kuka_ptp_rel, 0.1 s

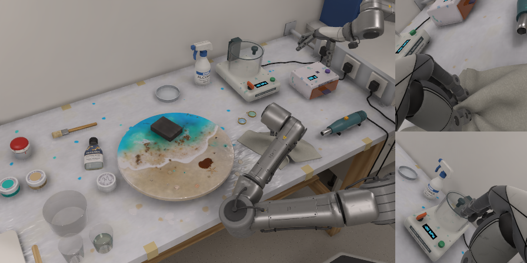R joints 102 56 -68 94 -103 65 -135, 660 -34 261, 21 9 -97, 90 37 23, 104, tips 9 -10 133, 25 112 135, 6 113 135, -11 113 131. L joints 40 60 -30 134 70 -75 27, 538 176 26, -7 -7 -99, -71 71 0, 0, tips 18 -46 131, 27 -59 135, 7 -61 134, -11 -57 131. Torso joints 596. Camera -196 1005 1084, 61 -39 -70, -51 -86 3

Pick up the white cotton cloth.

L: PTP_REL {A1 0.88, A2 0.23, A3 0.55, A4 -0.26, A5 1.15, A6 -0.50, A7 0.05}
